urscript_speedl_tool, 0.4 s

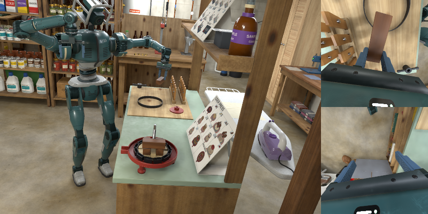R -479 389 1498, 0 100 0, 95 0 32, 110. L 71 630 1977, -8 98 -20, -94 0 34, 35. Base. Camera 798, 4 41 91, 100 -9 0

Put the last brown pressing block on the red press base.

speedl(in_tool([0.000, 0.000, 0.000, 0.00, 0.00, 0.00]), a=5) # right
rq_move(0) # right
speedl(in_tool([0.249, -0.081, 0.056, -0.23, 0.00, 1.08]), a=5) # left
rq_move(255) # left
set_base([0.000, 0.000, 0.000])
